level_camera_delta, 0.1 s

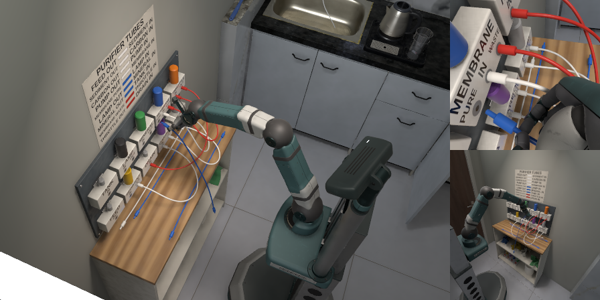R -144 1439 1158, -73 65 -19, 37 61 70, 0, tips 18 38 106, 19 52 108, 7 45 63. Base. Camera 2517, 5 80 60, 100 -6 0

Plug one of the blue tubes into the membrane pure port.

R500500500500500500500t502518489i504484488m500500501 B500500500
